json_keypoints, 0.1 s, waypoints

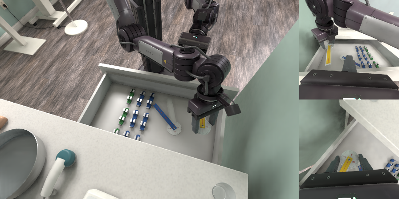R 695 -174 123, 33 -16 -93, -3 -99 16, 60. L 482 -114 186, 57 -76 -31, -80 -60 0, 0. Camera 790 -368 626, -48 14 -87, 45 88 -11
{"right": {"points": [655.3, -154.4, 234.2, 695.8, -134.2, 116.2, 693.6, -212.8, 128.9]}, "left": {"points": [413.0, -22.3, 222.9, 473.7, -119.6, 186.2, 489.7, -107.6, 186.3]}}

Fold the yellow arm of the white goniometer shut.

{"right": {"points": [682.5, -183.0, 195.6, 724.4, -168.0, 79.5, 722.7, -232.4, 88.9]}, "left": {"points": [412.1, -22.6, 224.3, 472.6, -119.6, 186.7, 488.6, -107.6, 186.6]}}
